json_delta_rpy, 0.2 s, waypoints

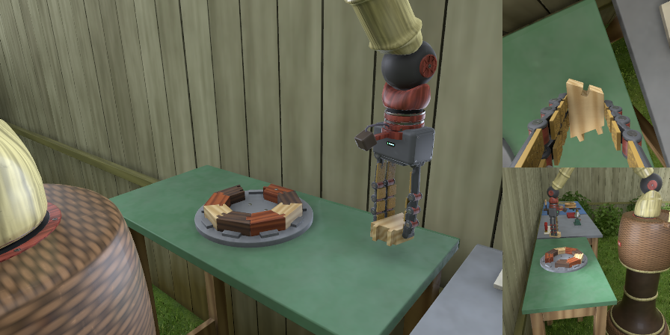R 624 -210 77, 0 0 -100, -33 -94 0, 46. Base. Camera -9 -478 416, 67 67 -33, 70 -72 -5

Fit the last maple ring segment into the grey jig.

{"arm": {"position": {"x": 5.0, "y": 89.6, "z": 26.5}, "rotation": {"roll": -0.1, "pitch": 0.3, "yaw": -7.0}, "grip": 0.27}, "base": {"forward": 0.8, "left": 0.5, "turn_left": 0.0}}
